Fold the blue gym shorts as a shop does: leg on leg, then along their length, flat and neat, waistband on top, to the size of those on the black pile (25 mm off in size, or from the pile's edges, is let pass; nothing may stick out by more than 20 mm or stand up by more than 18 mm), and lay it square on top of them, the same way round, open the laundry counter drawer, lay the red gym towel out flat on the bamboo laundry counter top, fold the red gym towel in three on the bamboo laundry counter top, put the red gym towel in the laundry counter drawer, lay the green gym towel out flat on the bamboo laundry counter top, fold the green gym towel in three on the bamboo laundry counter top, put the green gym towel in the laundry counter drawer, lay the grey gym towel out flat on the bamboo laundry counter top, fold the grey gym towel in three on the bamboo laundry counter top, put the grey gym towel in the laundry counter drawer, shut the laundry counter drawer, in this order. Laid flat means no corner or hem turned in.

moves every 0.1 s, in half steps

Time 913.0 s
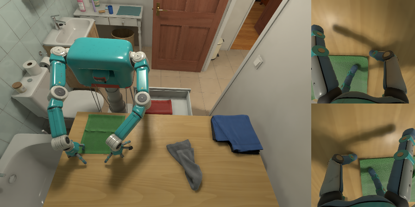C555 R384755327506600506573491568042t500473623i596500609m500528623r404500609e359686391 L447755329494600506569509428043t500528623i596500608m500472623r404500608e488687386

R500506504 L500504502
R502508504 L500504502
R502506504500500500500 L500506502
hold
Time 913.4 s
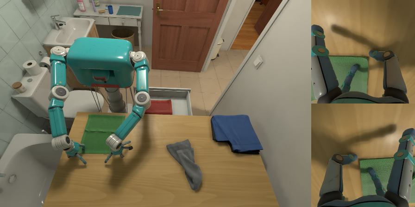C555 R384755327506600505573492568041t500473622i596500609m500528623r404500609e360686392 L447756328494600505569508428042t500527623i596500608m500472623r404500608e488687386

hold
Rt500498501
hold
hold
Rt500498502 Lm500501500
hold
Rt500497502 Lt500502501
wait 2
Rt500505500m500495500 Lt500496500m500505500
hold
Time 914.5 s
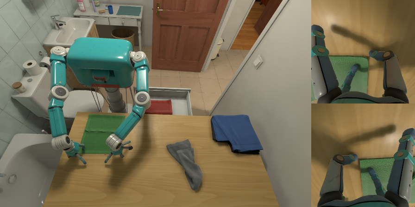C555 R384755327506600504573493568039t500475623i596500609m500527623r404500609e359686392 L447756328494600505569508428039t500527623i596500608m500474623r404500608e488687386

Rt500505500m500495500 Lt500495500m500505500
Rt500505500m500494500 Lt500496500m500505500
Rt500505500m500494499 Lt500496501m500506500
Rt500505500m500493499 Lt500496500
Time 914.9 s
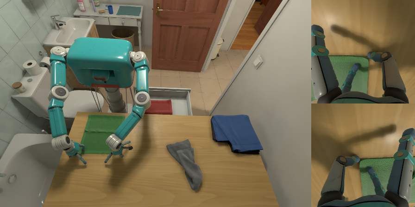C555 R384755327506600505573492568029t500481623i596500609m500523624r404500609e359686392 L447756328494600505569508428031t500522623i596500608m500477624r404500608e488687386

Rt500505500m500493499 Lt500496500m500507499
Rt500505500 L500504502t500495500m500507499
Rt500504500m500496499 Lt500495500m500507499
Rt500504500m500499499 Lt500496500m500507499
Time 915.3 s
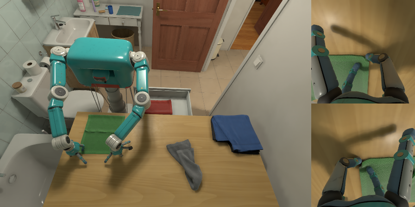C555 R385755327507600505573492568021t500486623i596500609m500521624r404500609e359686392 L446756329494600506569509428022t500516623i596500608m500480624r404500608e487687386

Rt500504500 Lt500495500m500502499
R498506502t500504500 L504506502t500495500
Rt500504500m500499500 Lt500495500
Rt500504500m500499500 Lt500495500
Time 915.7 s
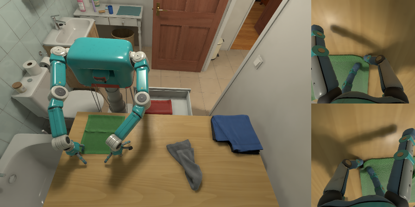C555 R384756327507600505573492568017t500491623i596500609m500522623r404500609e359686392 L446756329493600506569509428017t500510623i596500608m500480623r404500608e488687386

R498506504t500504500 Lt500496500m500501500
Rt500504500 Lt500496500
Rt500504500 Lt500496500
Rt500504500 Lt500496500
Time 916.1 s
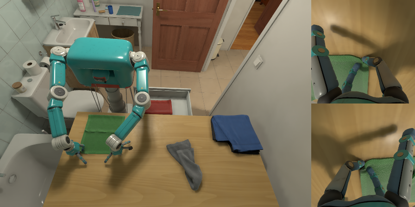C555 R384756327507600505573492568012t500496623i596500609m500522623r404500609e358686391 L446756329493600506569509428012t500506623i596500608m500480623r404500608e488687386

R498506502t500504500 Lt500496500
Rt500504500 L504506502t500495500
Rt500504498m500493498 Lt500495500
R498508504t500513490i498500502m500477489r502500502 Lt500495497m500509497
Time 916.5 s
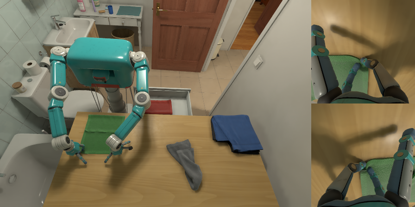C555 R385756327507600505573491568007t500501622i596500609m500521622r404500609e359686392 L446756329493600506569509428007t500501623i596500608m500480623r404500608e488687386

Rt500521482i495500504m500466478r505500504 Lt500486489i498500502m500525487r503500503
R496504500t500521481i493500505m500465475r506500505 Lt500478481i497500503m500536475r505500504
Rt500520482i494500505m500467476r506500504 Lt500479481i495500504m500536472r505500504
R496506500i495500504m500467477r505500504 L506506500t500480482i495500504m500535473r505500504
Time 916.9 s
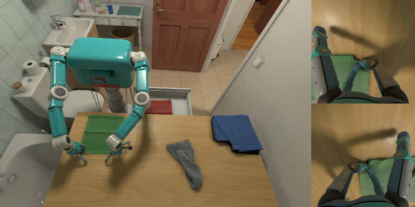C555 R385756327507600505573491568002t500503620i590500614m500518621r409500613e359686391 L446756329493600506569509428000t500496620i594500611m500483622r408500612e488688386

Ri494500504r505500504 Li495500504r505500504
Rr506500504 Li495500504m500535474r505500504
Ri496500503 Li494500504r506500504
Ri495500503r503500502 L506506500i494500504r506500504
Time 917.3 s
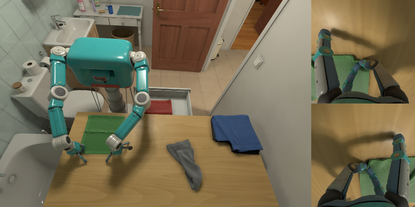C555 R385756328507600505573491568002t500503620i585500618m500518621r416500618e359686392 L446756329493600506569509428000t500496620i587500616m500483622r414500616e487688386

R496506500r504500502 Li494500504r506500504
Ri499500501r504500502 Li494500503r506500503
R496508500i499500501r503500502 Li494500503
Ri499500500r503500502 Li494500503
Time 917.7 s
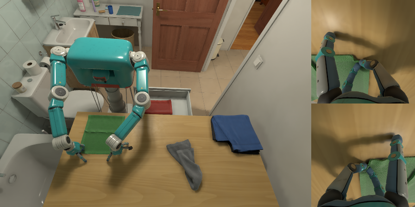C555 R385756328507600505573491568002t500503620i582500619m500518621r419500620e359687392 L446756329493600506569509428000t500496620i580500620m500483622r421500620e487688386

R496506500i502500499r503500501 L506508500i495500503r504500502
Rr501500500 Li496500502
hold
Rr502500501
L506506500
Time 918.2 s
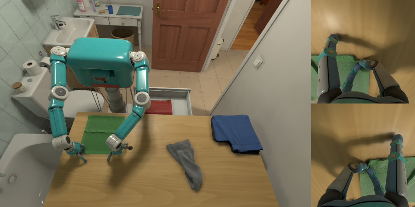C555 R385756328507600505573491568002t500503620i584500618m500518621r422500621e359687392 L446756329493600506569509428000t500496620i575500622m500483622r424500622e487688386

hold
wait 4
R498496500500498504500 L504496502500502496500
R498484504500496504500 L502484504500504496500
R498474510498496502500 L502474506498506498500
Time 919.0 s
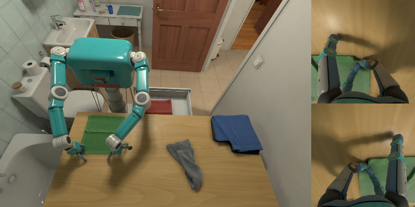C555 R385755328505600506572492569001t500503620i584500618m500518621r424500622e358684391 L446755329495600506568508427000t500497620i575500622m500484622r424500622e488687386

R498468514498494502500 L498466510498506498500
R502466516498494502500 L496464512500506498500
R504466516500492502500 L498466512500506498500
R502464516500488502500 L498466514500510498500
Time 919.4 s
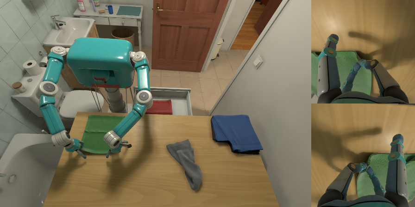C555 R385749330504600505569494573001t500503620i584500618m500517621r424500622e350673389 L446749331496600506564507424000t500497620i575500622m500484622r424500622e491683385

R501462520500486500500 L501462518498516498500
R501460522498484500500 L501462522498518500500
R501462524498482500500e480452503 L501462522500516500500
R503464528500482500500e484454504 L499464524500518500500
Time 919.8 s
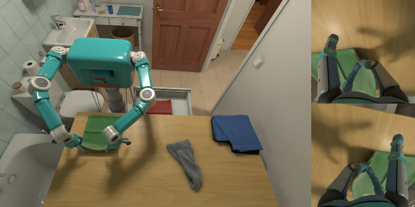C555 R385741335503600504559495580001t500503620i584500618m500517621r424500622e345663389 L446741335498600505555506417000t500497620i575500622m500484622r424500622e496678386

R501464530500482502500e484456506 L499466528500520498500
R501468532498478502500 L501470532498522498500
R501470534498474500500 L501470534498524500500
R501472540498472500500 L501472536498526500500
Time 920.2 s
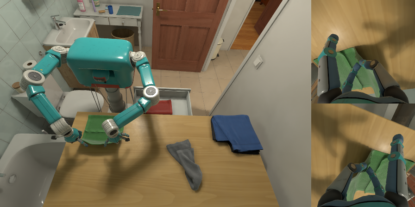C555 R385735340501600504548496588001t500503620i584500618m500517621r424500622e340654391 L446735340499600504542504410000t500497620i575500622m500484622r424500622e501674387

R501472542498472500500 L499472538498528500500
R501474544498472500500 L499474542498528500500
R501476544498472500500e486462512 L501476544498528498500
R503478546498472500500e486462514 L501478544498528498500
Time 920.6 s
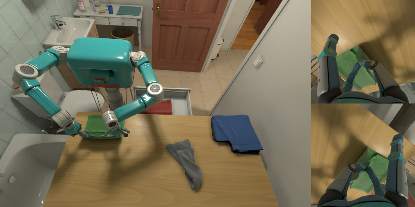C555 R385730351500600502525498597001t500503620i584500618m500517621r424500622e336645393 L446729350500600502520502402000t500496620i575500622m500484622r424500622e507670389

R503482548498474502500 L501482546498528500500
R501486546498474502500 L501486546498526500500
R501490544498472500500 L501492544498526500500
R501494544496472500500 L499496542498528500500t500481483
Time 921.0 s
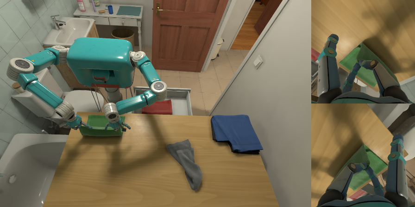C555 R385727360499600500505500600001t500503620i584500618m500517621r424500622e332640396 L447727359501600500499500400000t500496619i575500622m500484622r424500622e512668391

R501498544496474498500 L501500540498526500500
R501502542496474498500e490486508 L501502540496526500500
R501506540496476500500e496486508 L501504538496524502500
R501508538496476500500e496490506 L501508538496524502500
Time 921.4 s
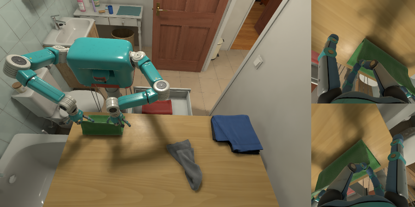C555 R386728369500600497485503599001t500503620i584500618m500517621r424500622e330636398 L447728368500600497480497402000t500496619i575500622m500484622r424500622e516668393

R501508536496476498500e494494504 L501510536496524500500
R501512536498478498500e496496502 L501512536496522500500t500484485
R499514536498480500500 L501514534498520502500
R501514534496480500500 L503514532498520502500
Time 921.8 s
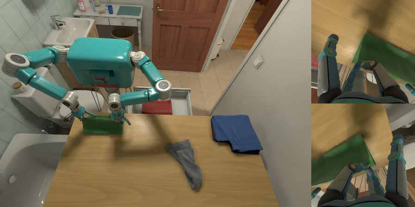C555 R386731377501600495469505595001t500503620i584500618m500517621r424500622e329635399 L447731375498600495463495407000t500494618i575500622m500486621r424500622e518670394

R501514530496482498500 L503514530496518500500
R499514528498482500500 L501514528496516500500
R499514526498484500500 L499514524498514500500t500484486
R500508516 L500508516500510500500
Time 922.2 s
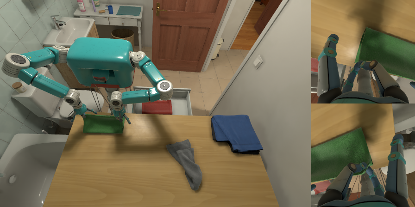C555 R386735383503600493457508590001t500502620i584500618m500516621r424500622e329635398 L447735381497600493452492413000t500493617i575500622m500486622r424500622e520672395

hold
hold
hold
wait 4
R498504508498496500500 L500504508498504500500
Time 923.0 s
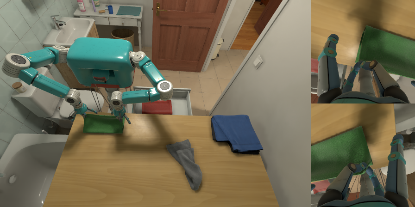C555 R386735383503600492456508589001t500502620i584500618m500516621r424500622e329635398 L447735381497600493451492413000t500493617i575500622m500486622r424500622e520672395

R498512514498492498500 L500510514498506502500
R501516518498488498500 L503516518498508502500
R501516520498488498500e510502498 L503518520496512502500
R499518522496488498500 L503520520496512502500
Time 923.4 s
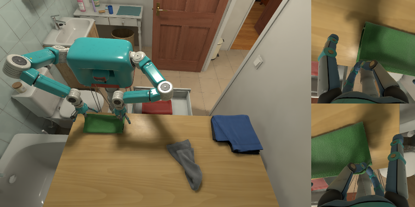C555 R386739386505600491450510586001t500502620i584500618m500516621r424500622e330636398 L447739385495599491445490417000t500493617i575500622m500486622r424500622e522674396

R499520522496488498500 L503520522498512502500
R499522524498488496500 L501520522498512502500
R499522522498488496500 L501520522496512502500
R499520520496488498500 L503520522496512502500
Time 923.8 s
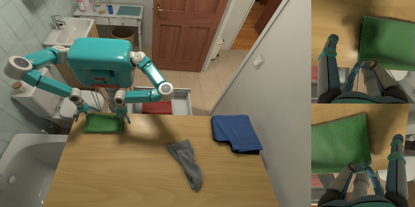C555 R386744391508599490442513581001t500502620i584500618m500516621r424500622e331638397 L447744389492599490438487423000t500493617i575500622m500486622r424500622e523678397

R501518520496488498500 L503518520496512502500
R501514520498488498500 L501516518498510502500
R498512516498490498500 L500514514498508502500
R498506510 L500506510
